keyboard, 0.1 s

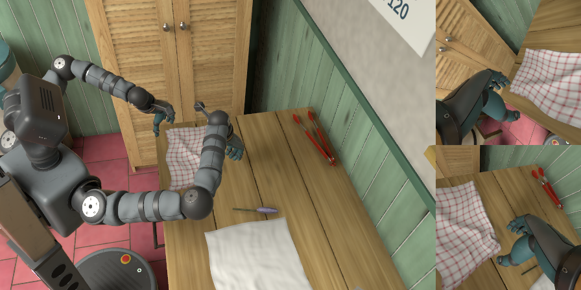R 14 938 772, -29 94 -15, 71 32 63, 71, tips 15 4 125, 21 90 126, 4 90 126, -13 91 121, -28 92 108. L -190 944 917, -6 100 -7, -46 -9 -88, 70, tips 15 -4 124, 21 -89 126, 4 -90 125, -12 -90 121, -28 -92 108. Camera 1879, 0 75 66, 100 0 0

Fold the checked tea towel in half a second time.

R> a1 r1 w6 i1 q4 L> d1 r2 s5 q2 l1
